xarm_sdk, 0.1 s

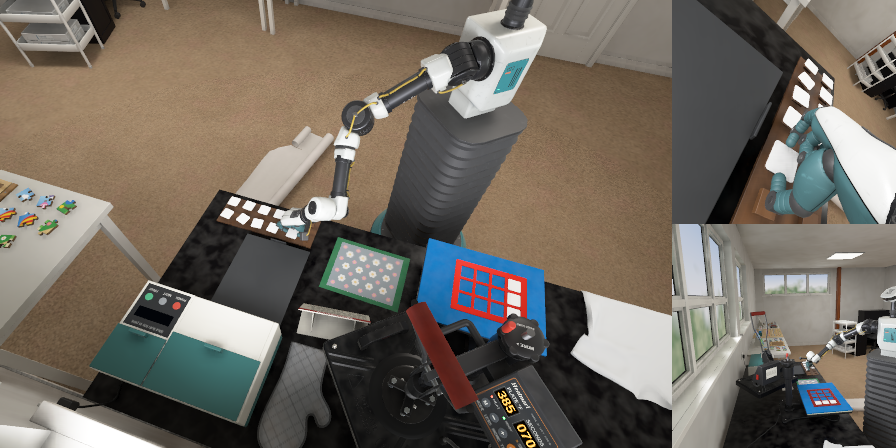R 73 -764 32, -3 1 -100, -68 -73 1, 22, tips 17 21 107, 17 71 108, 6 44 65, -10 41 58, -21 40 53. Base. Camera 754 -942 1124, -50 26 -83, 40 91 4
arm.set_servo_cartesian([73.4, -764.1, 31.9, 179.4, 1.4, -43.1])
arm.set_gripper_position(192)
arm.move_thumb(16.8, 21.2, 106.7)
arm.move_index(16.8, 71.3, 107.8)
arm.move_middle(6.4, 44.4, 64.9)
arm.move_ring(-10.0, 41.2, 58.5)
arm.move_little(-21.5, 40.3, 53.0)
base.move(0.0, 0.0, 0.0)

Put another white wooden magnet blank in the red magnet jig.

arm.set_servo_cartesian([122.7, -741.2, 50.5, 178.9, 4.8, -37.4])
arm.set_gripper_position(58)
arm.move_thumb(16.8, 25.0, 105.5)
arm.move_index(17.0, 66.8, 106.2)
arm.move_middle(6.4, 44.9, 64.7)
arm.move_ring(-10.0, 41.6, 58.0)
arm.move_little(-21.0, 40.1, 52.9)
base.move(0.1, 0.1, 0.0)
